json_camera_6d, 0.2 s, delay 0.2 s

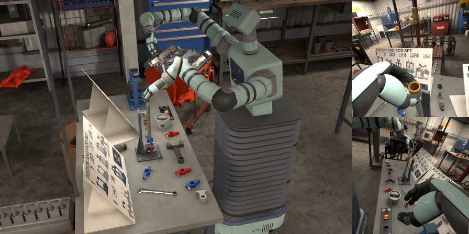R -105 -358 1968, 46 83 31, -37 50 -78, 25, tips 13 20 105, 20 58 105, 6 58 106. L -126 -87 1575, -45 54 71, 57 -44 69, 17, tips 13 -24 104, 20 -54 105, 5 -53 105. Base. Camera 1074, -2 -85 -53
{"right": {"position": [-0.105, -0.358, 1.968], "rotation": [0.809, -0.240, -0.537, -0.373, 0.498, -0.783], "gripper": 0.025, "thumb": [0.013, 0.020, 0.105], "index": [0.020, 0.058, 0.105], "middle": [0.006, 0.058, 0.106]}, "left": {"position": [-0.126, -0.087, 1.575], "rotation": [-0.687, -0.718, 0.110, 0.570, -0.439, 0.695], "gripper": 0.017, "thumb": [0.013, -0.024, 0.104], "index": [0.020, -0.054, 0.105], "middle": [0.005, -0.053, 0.105]}, "base": [0.000, 0.000, 0.000]}

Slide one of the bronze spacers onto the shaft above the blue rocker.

{"right": {"position": [-0.104, -0.358, 1.968], "rotation": [0.809, -0.239, -0.537, -0.373, 0.499, -0.783], "gripper": 0.026, "thumb": [0.013, 0.020, 0.105], "index": [0.020, 0.059, 0.105], "middle": [0.006, 0.058, 0.106]}, "left": {"position": [-0.126, -0.077, 1.580], "rotation": [-0.687, -0.719, 0.110, 0.570, -0.439, 0.695], "gripper": 0.003, "thumb": [0.014, -0.037, 0.100], "index": [0.019, -0.046, 0.103], "middle": [0.005, -0.048, 0.103]}, "base": [0.000, 0.000, 0.000]}
